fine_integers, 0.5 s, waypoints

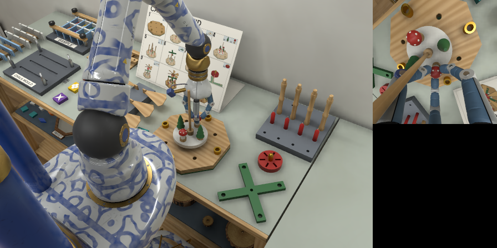R 428 39 91, -18 -5 -98, 85 50 -18, 21, tips 0 -16 146, 17 10 146, -16 10 146. Base. Camera -183 -447 879, 52 46 -72, 60 -80 -8
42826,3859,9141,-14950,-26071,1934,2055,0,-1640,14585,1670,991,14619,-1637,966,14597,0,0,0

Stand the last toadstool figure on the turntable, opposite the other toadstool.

42892,3815,8556,-14944,-26080,1928,595,0,-451,14035,163,86,13811,-142,66,13805,-2,4,1
